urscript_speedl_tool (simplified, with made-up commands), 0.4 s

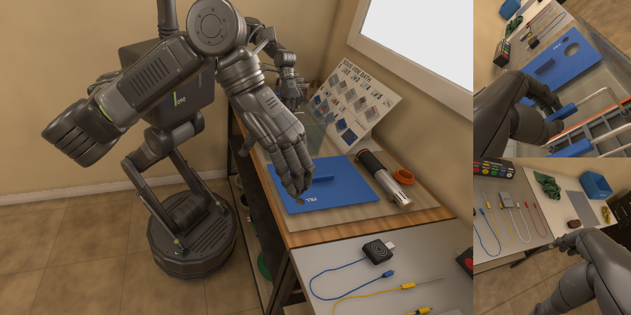R 70 291 313, 0 100 0, 79 0 -62, 96, tips 15 -12 123, 21 106 124, 4 106 125, -13 107 122, -28 104 102. L 232 567 941, 4 99 -13, -23 13 96, 7, tips 15 -35 125, 25 -57 126, 7 -57 126, -10 -43 56, -22 -42 51. Base. Camera 719, 2 66 75, 100 -4 0

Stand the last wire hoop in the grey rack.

right: speedl(in_tool([0.001, 0.001, 0.000, 0.00, 0.00, 0.00]), a=5)
right: rq_move(0)
right: set_thumb([0.000, 0.000, 0.000])
right: set_index([0.000, 0.000, 0.000])
right: set_middle([0.000, 0.000, 0.000])
right: set_ring([0.000, 0.000, 0.000])
right: set_little([0.000, 0.000, 0.000])
left: speedl(in_tool([0.000, -0.004, -0.033, 0.00, 0.00, 0.00]), a=5)
left: rq_move(228)
left: set_thumb([-0.002, 0.039, 0.012])
left: set_index([0.005, -0.022, 0.005])
left: set_middle([0.001, -0.023, 0.008])
left: set_ring([0.000, 0.000, 0.000])
left: set_little([0.000, 0.000, 0.000])
set_base([0.000, 0.000, 0.000])
